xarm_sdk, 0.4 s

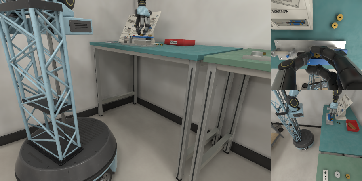R 619 -181 950, 0 -1 -100, -34 -94 0, 32, tips 0 -29 176, 30 -9 161, 0 27 178, -30 -18 150. Base. Camera -510 -825 951, 80 49 -35, 53 -85 1
arm.set_servo_cartesian([618.8, -180.6, 950.4, 179.7, -0.2, -20.1])
arm.set_gripper_position(181)
arm.move_thumb(0.0, -29.0, 176.0)
arm.move_index(30.3, -9.1, 161.4)
arm.move_middle(0.0, 26.7, 178.2)
arm.move_ring(-30.3, -17.6, 149.8)
base.move(0.0, 0.0, 0.0)

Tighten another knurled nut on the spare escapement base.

arm.set_servo_cartesian([619.3, -180.4, 951.2, 180.3, -0.3, 25.0])
arm.set_gripper_position(178)
arm.move_thumb(0.0, -29.1, 176.7)
arm.move_index(30.3, -9.3, 161.2)
arm.move_middle(0.0, 26.4, 178.1)
arm.move_ring(-30.3, -17.7, 149.6)
base.move(-0.1, 0.0, 0.0)
